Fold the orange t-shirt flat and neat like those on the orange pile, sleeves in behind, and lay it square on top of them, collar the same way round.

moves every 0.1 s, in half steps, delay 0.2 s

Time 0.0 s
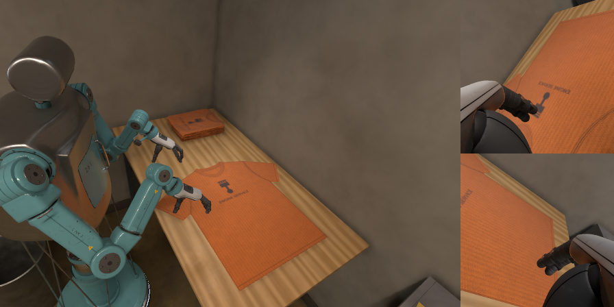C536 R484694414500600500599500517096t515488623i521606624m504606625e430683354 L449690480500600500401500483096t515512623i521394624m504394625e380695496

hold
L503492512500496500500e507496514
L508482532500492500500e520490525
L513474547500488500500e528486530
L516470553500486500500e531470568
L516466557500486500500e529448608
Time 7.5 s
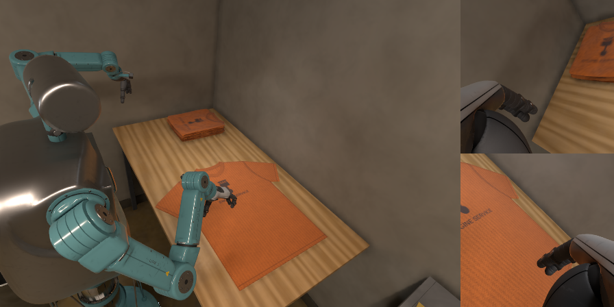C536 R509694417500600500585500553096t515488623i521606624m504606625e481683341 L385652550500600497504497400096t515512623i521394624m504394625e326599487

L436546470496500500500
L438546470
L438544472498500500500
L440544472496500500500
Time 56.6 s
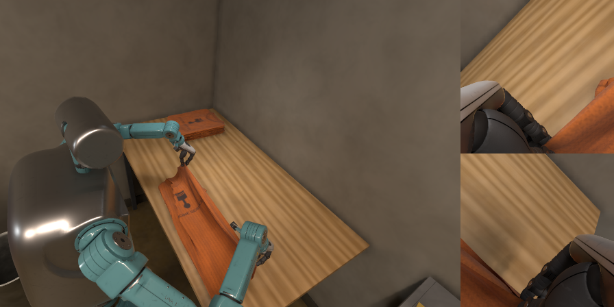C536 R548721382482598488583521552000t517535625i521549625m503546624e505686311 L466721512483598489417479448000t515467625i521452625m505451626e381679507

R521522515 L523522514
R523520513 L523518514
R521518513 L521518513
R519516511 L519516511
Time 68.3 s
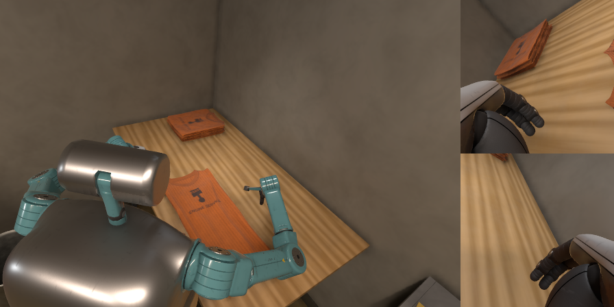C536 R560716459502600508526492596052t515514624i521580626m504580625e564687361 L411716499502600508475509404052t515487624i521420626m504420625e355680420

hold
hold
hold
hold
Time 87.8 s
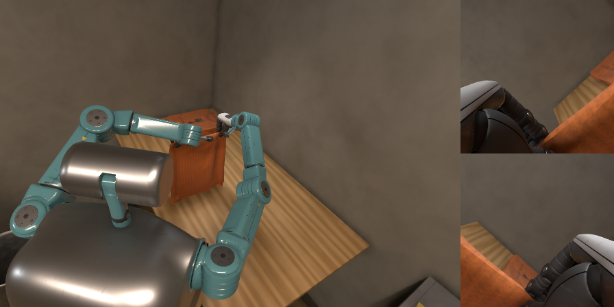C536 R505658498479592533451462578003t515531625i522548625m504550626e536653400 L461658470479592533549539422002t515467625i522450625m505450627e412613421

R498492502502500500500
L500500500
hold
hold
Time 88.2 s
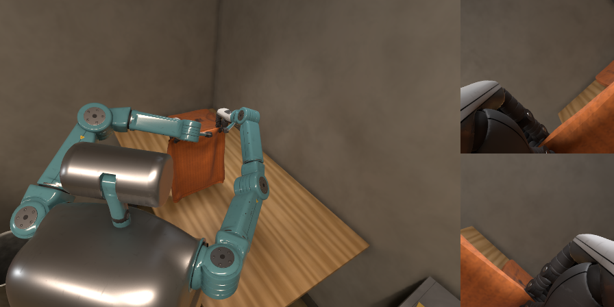C536 R504654499479591534451460577003t515531625i522548625m504550626e534650401 L460654471478591534549541423002t515467625i522450625m505450627e412610419

R500494498 L502494498e495512508
R500478498e488486499 L502480498e490536527
R500462498e476468500 L500464498502500500500e490530525
R498456498e470456498 L496456500e495500508
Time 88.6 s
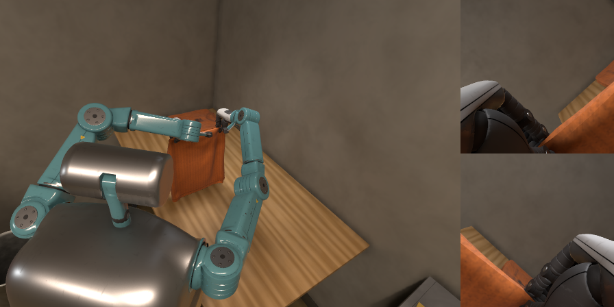C536 R504654499479591535451459577003t515532625i522548625m504550626e534650401 L460653471478591534549541423002t515467625i522450625m505450627e412611420

R500458498e472452496 L498460500e500478498
R500474500e476458496 L502474500e500476496
Re484480497 L502490502e502492498
R500502504
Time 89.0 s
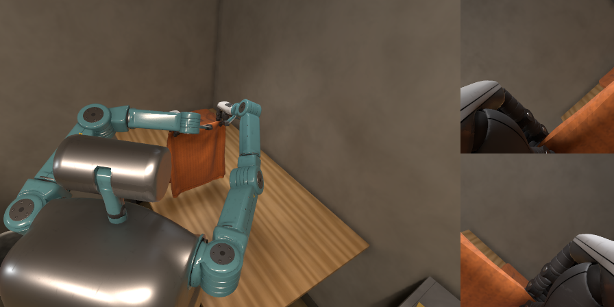C536 R504645499478591535451459577003t515532625i522548625m504550626e529641401 L460645471478591535549541423002t515467625i522450625m505450627e411613423

L500504502
hold
hold
R502496496502504502500 L496498504500506500500
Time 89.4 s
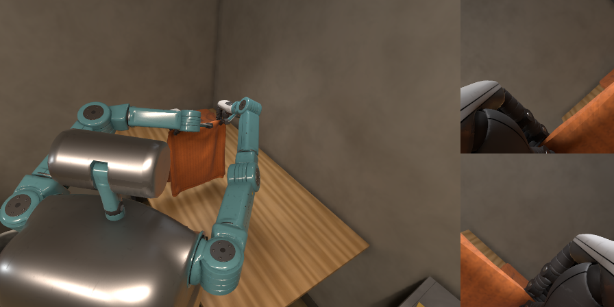C536 R504644500479591534451460577003t515532625i522548625m504550626e526639401 L460644472478591535549541423002t515467625i522450625m505450627e411612423

R502498496502508504500 L491500513502512502500e478486499
R500500496504512504500 L485498519504514502500e474478498
R498498494506514504500 L485498519504516502500e470480498
R497498490506516504500 L483498521506518504500e462492503
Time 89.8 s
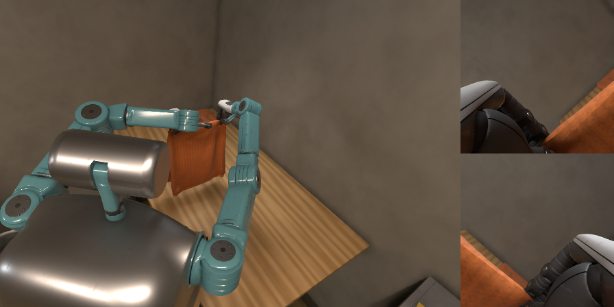C536 R505644499479591536454458578003t515532625i522548625m504550626e528642400 L459644473479591536545542421002t515467625i522450625m505450627e409611423

R497500490506516504500 L482500523508520503500e458498505
R497500492508518503500 L480498527508522503500
R495500490508520503500 L480498529508524503500
R495498488508522503500e517532487 L480498531510526501500
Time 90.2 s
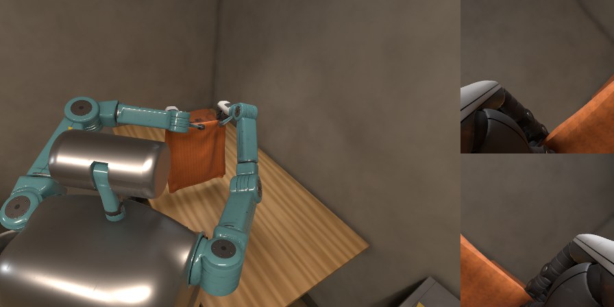C536 R504644498481589542464454581003t515532625i522548625m504550627e530651399 L456644478482589543534546418002t515467625i522450626m505450627e401609423

R493498488510522503500m501484491e525524486 L480500533510526501500
R491500487510522503500e523520486 L480500535510526501500e444518504
R489500487510522501500e517516489 L482500535510526501500
R487500487510522501500e513512491 L482498535510528501500
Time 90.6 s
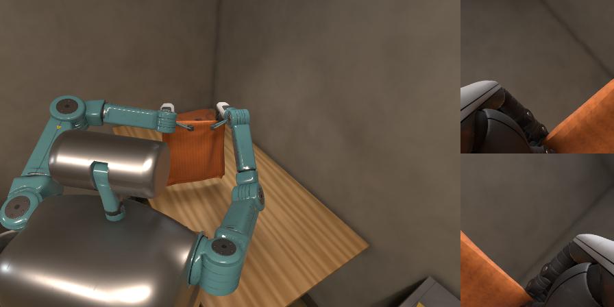C536 R503643496486585551478447582003t515532625i522548625m504551627e533658396 L452643485489585551518552417002t516467625i522450626m505450627e390609424

R485498487510522501500e510510493 L482498535512528501500
R487498487510522501500e506506496 L484498537512526499500
R485500489510522501500e496510498 L486500535510526499500
R483500489510522501500 L488500533510526497500
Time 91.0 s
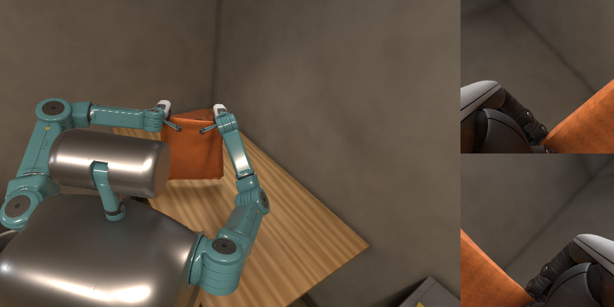C536 R501643493494581559492441580003t514532625i522548625m504551627e536661394 L449643493499581559501559419002t516467625i522450626m505450627e379613424

R483500489510520499500 L488500533510526497500
R483498489510520499500t506541481 L488498531510524497500
R485498491508518499500 L490500529510522497500
R485500493506516498500 L494498526508518497500
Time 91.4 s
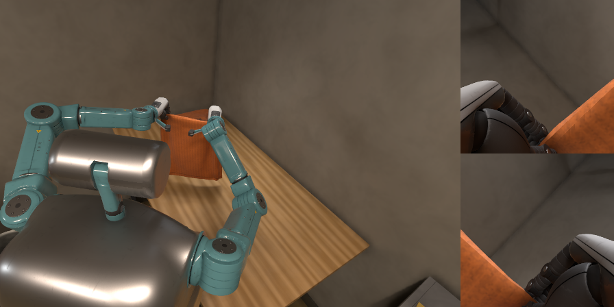C536 R498643491502577564504436577003t514532625i522548625m504551627e534664394 L447643499510577563488564424001t517466625i522449626m505450627e370617423

R485500493506516498500 L496498524506516498500
R487500493506514498500 L495500518506516498500
R490498495506510500500t507541480 L495500514506512498500
L499500508
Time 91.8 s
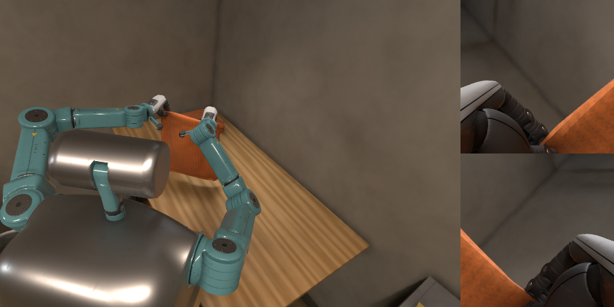C536 R495643490513572568513431571002t513532625i522548625m504551627e528665395 L446643506521573565477569431001t517466625i522449626m505451627e365621423

hold
L502498500500502500500
hold
hold
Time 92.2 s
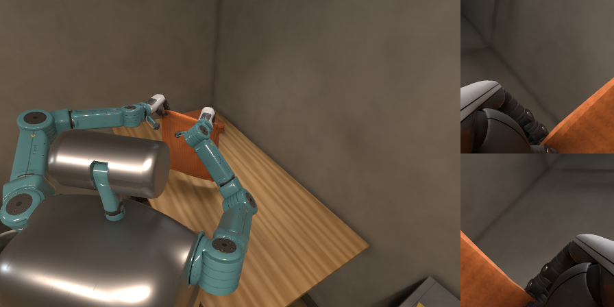C536 R494642489516571569516429569002t513532625i522548625m504551627e526666396 L445643508526571566475571434001t517466625i522449626m505451627e364622422

hold
Le496518504
Le494544506
Le492558507
